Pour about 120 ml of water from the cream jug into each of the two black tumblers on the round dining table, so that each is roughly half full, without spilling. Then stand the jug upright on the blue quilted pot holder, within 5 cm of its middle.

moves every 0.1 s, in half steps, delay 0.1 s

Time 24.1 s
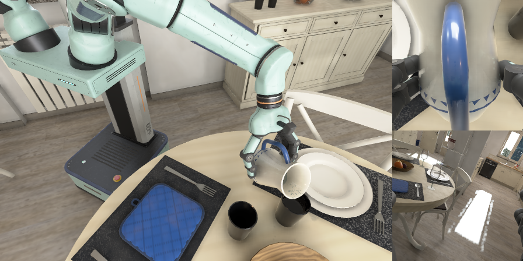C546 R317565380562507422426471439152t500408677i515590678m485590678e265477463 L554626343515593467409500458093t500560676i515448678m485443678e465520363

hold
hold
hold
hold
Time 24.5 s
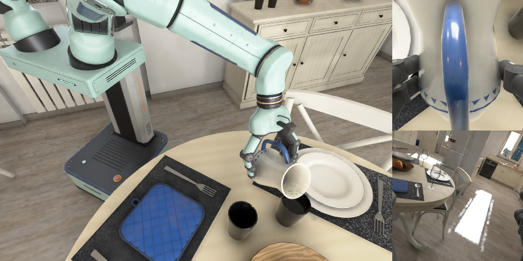C546 R317565380562507422426471439152t500408677i515590678m485590678e265477463 L554626343515593467409500458093t500560676i515448678m485443678e465520363

hold
hold
hold
hold
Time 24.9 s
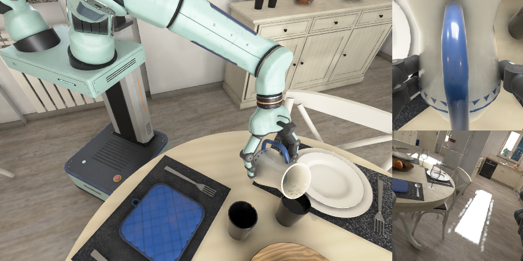C546 R317565380562507422426471439152t500408677i515590678m485590678e265477463 L554626343515593467409500458093t500560676i515448678m485443678e465520363

hold
hold
hold
hold
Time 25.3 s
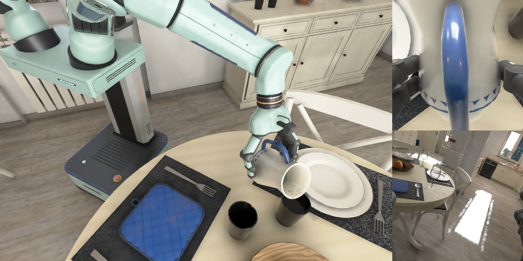C546 R317565380562507422426471439152t500408677i515590678m485590678e265477463 L554626343515593467409500458093t500560676i515448678m485443678e465520363

hold
hold
hold
hold
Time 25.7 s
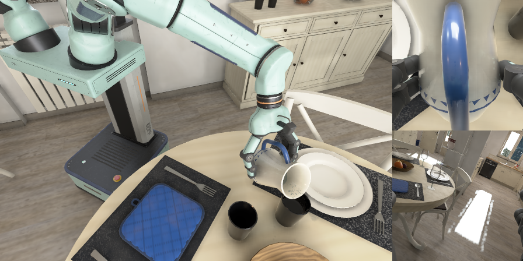C546 R317565380562507422426471439152t500408677i515590678m485590678e265477463 L554626343515593467409500458093t500560676i515448678m485443678e465520363

hold
hold
hold
hold
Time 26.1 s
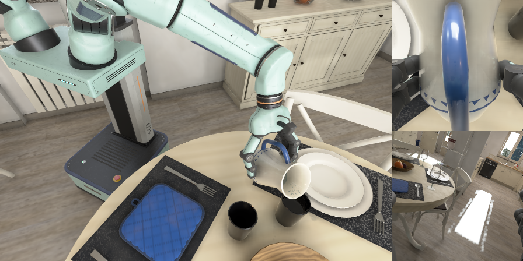C546 R317565380562507422426471439152t500408677i515590678m485590678e265477463 L554626343515593467409500458093t500560676i515448678m485443678e465520363

hold
hold
hold
hold
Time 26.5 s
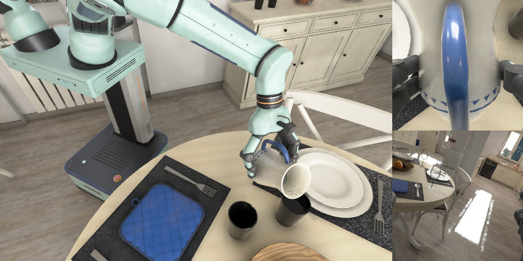C546 R317565380562507422426471439152t500408677i515590678m485590678e265477463 L554626343515593467409500458093t500560676i515448678m485443678e465520363

hold
hold
hold
hold
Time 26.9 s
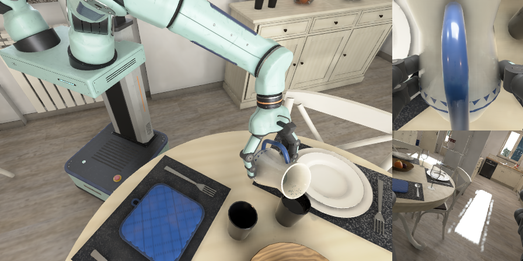C546 R317565380562507422426471439152t500408677i515590678m485590678e265477463 L554626343515593467409500458093t500560676i515448678m485443678e465520363

hold
hold
hold
hold
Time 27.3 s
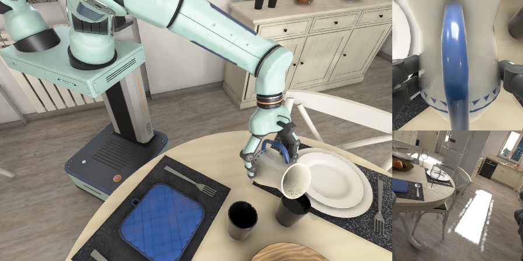C546 R317565380562507422426471439152t500408677i515590678m485590678e265477463 L554626343515593467409500458093t500560676i515448678m485443678e465520363

hold
hold
hold
L493494500
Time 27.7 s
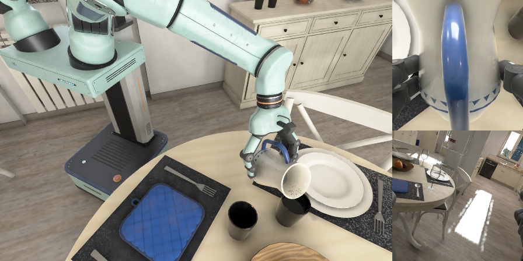C546 R317565380562507422426471439152t500408677i515590678m485590678e265477463 L554626343515593467409500458093t500560676i515448678m485443678e465520363

L486492501
L473488498
L463486496503500499500
L449482492504500500500
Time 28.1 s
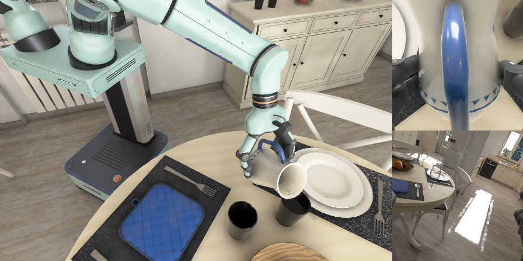C546 R317565379562507422426471439152t500408677i515590678m485590678e265477463 L551626343515593467409500458093t500560676i515448678m485443678e463518363

L435482491505498503500
L424480487505498503500
L415480482505500503500e430470488
L413480478507500504500
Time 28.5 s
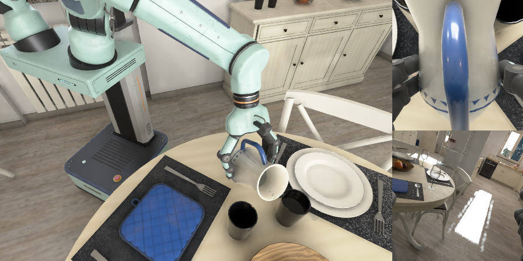C546 R317565380562507422426471439152t500408677i515590678m485590678e265477463 L538623341514594470410500457093t500560676i515448678m485443678e452511361

L417488476507500504500
L434502477509500505500
L452514483512500507500
L477506488518500509500
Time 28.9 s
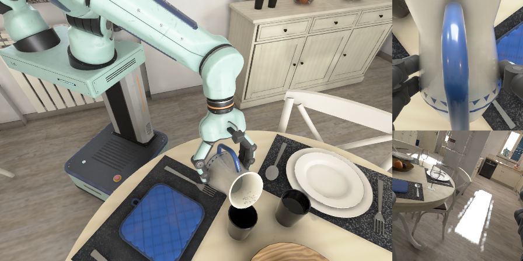C546 R317565380562507422426471439152t500408677i515590678m485590678e265477463 L521621336512596475410500457093t500560676i515448678m485443678e438508359

L492488493523502512500
L501476498525500513500
L503476499525500513500
L503482499520500510500
